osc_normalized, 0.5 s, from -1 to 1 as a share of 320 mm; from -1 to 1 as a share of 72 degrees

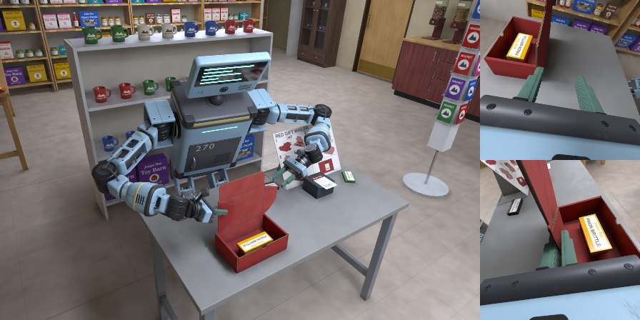R 488 -118 181, -10 90 -42, 99 11 0, 7. L 396 191 191, 10 -89 -44, -99 -11 -1, 53. Base. Camera 1466 -546 1014, -78 39 -49, 43 90 4

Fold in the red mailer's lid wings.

[0.000, 0.000, 0.000, 0.000, 0.000, 0.000, 1.00, 0.052, -0.157, -0.027, -0.015, 0.000, 0.003, 0.04, 0.000, 0.000, 0.000]
